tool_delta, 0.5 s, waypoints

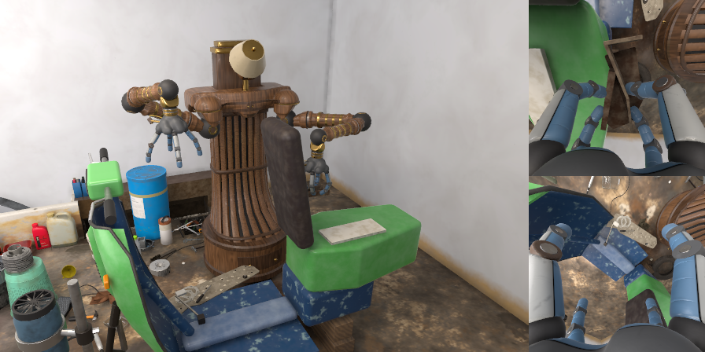R -387 571 1595, 0 100 0, 93 0 37, 195, tips 0 -110 179, 109 0 179, 0 109 179, -109 0 179. L 253 844 1828, -4 100 -4, -93 -2 36, 55, tips 0 33 176, 30 -7 175, 5 -42 175, -44 4 176. Camera 1390, 0 39 92, 100 0 0

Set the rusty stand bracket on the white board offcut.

R500500500500500500500 L591328514501500500485t503482491i474525484m476518491r526478487
